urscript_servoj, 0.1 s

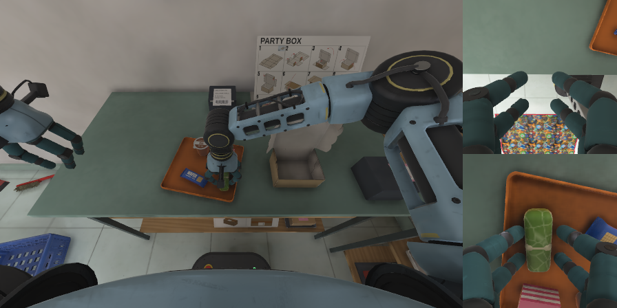R joints 103 10 -112 102 99 -68 -2, 380 26 27, 0 0 -100, 0 100 0, 34, tips 18 -24 131, 19 26 131, -19 25 132, -19 -26 131. L joints 135 92 -109 126 -76 112 -53, 331 369 211, 0 0 -100, 0 -100 0, 26, tips 19 21 131, 19 -21 131, -19 -21 131, -19 21 131. Torso joints 621. Base. Head 0 54. Camera 126 2 511, 58 0 -81, 0 -100 0
servoj([1.7903, 0.1711, -1.9631, 1.7801, 1.7218, -1.1867, -0.0329]) # right
rq_move(177) # right
set_thumb([0.018, -0.024, 0.131]) # right
set_index([0.019, 0.026, 0.131]) # right
set_middle([-0.019, 0.025, 0.132]) # right
set_ring([-0.019, -0.026, 0.131]) # right
servoj([2.3506, 1.6126, -1.9001, 2.1917, -1.3189, 1.9498, -0.9328]) # left
rq_move(196) # left
set_thumb([0.019, 0.021, 0.131]) # left
set_index([0.019, -0.021, 0.131]) # left
set_middle([-0.019, -0.021, 0.131]) # left
set_ring([-0.019, 0.021, 0.131]) # left
set_torso([0.621])
set_base([0.000, 0.000, 0.0000])
set_head([0.0006, 0.9492])

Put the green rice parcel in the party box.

rq_move(198) # right
set_thumb([0.018, -0.019, 0.131]) # right
set_index([0.019, 0.021, 0.131]) # right
set_middle([-0.019, 0.019, 0.132]) # right
set_ring([-0.019, -0.021, 0.131]) # right
set_base([0.000, 0.000, -0.0001])
set_head([0.0024, 0.9481])
